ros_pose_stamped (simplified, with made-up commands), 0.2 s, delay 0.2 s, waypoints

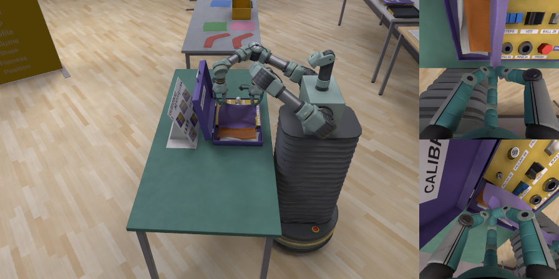R 563 -167 222, -1 0 -100, -100 0 1, 0, tips 0 -1 146, 12 7 140, -1 8 146. L 353 -155 221, 0 0 -100, 50 -87 0, 9, tips 0 21 142, 4 8 146, -5 6 146. Base. Camera 477 1470 1354, 8 -75 -66, -100 -7 -4
right_pose: {position: {x: 0.5628, y: -0.1671, z: 0.2221}, orientation: {x: 0.708, y: -0.706, z: -0.001, w: 0.004}}
right_gripper: {position: 0.0000}
right_thumb: {thumb_x: 0.0000, thumb_y: -0.0011, thumb_z: 0.1463}
right_index: {index_x: 0.0117, index_y: 0.0073, index_z: 0.1399}
right_middle: {middle_x: -0.0008, middle_y: 0.0081, middle_z: 0.1465}
left_pose: {position: {x: 0.3528, y: -0.1551, z: 0.2209}, orientation: {x: -0.966, y: -0.258, z: 0.001, w: 0.000}}
left_gripper: {position: 0.0094}
left_thumb: {thumb_x: 0.0000, thumb_y: 0.0215, thumb_z: 0.1424}
left_index: {index_x: 0.0039, index_y: 0.0077, index_z: 0.1455}
left_middle: {middle_x: -0.0049, middle_y: 0.0063, middle_z: 0.1463}
base: {forward: 0.0000, left: 0.0000, turn_left: 0.000}

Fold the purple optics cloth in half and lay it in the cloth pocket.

right_pose: {position: {x: 0.5636, y: -0.1490, z: 0.2161}, orientation: {x: 0.708, y: -0.706, z: 0.000, w: -0.002}}
right_gripper: {position: 0.0298}
right_thumb: {thumb_x: 0.0000, thumb_y: 0.0278, thumb_z: 0.1242}
right_index: {index_x: -0.0054, index_y: -0.0033, index_z: 0.1292}
right_middle: {middle_x: 0.0311, middle_y: -0.0174, middle_z: 0.1121}
left_pose: {position: {x: 0.3536, y: -0.1370, z: 0.2149}, orientation: {x: -0.967, y: -0.254, z: 0.001, w: -0.001}}
left_gripper: {position: 0.0382}
left_thumb: {thumb_x: 0.0000, thumb_y: 0.0061, thumb_z: 0.1339}
left_index: {index_x: -0.0323, index_y: 0.0188, index_z: 0.1127}
left_middle: {middle_x: 0.0328, middle_y: 0.0188, middle_z: 0.1110}
base: {forward: 0.0000, left: 0.0003, turn_left: 0.000}
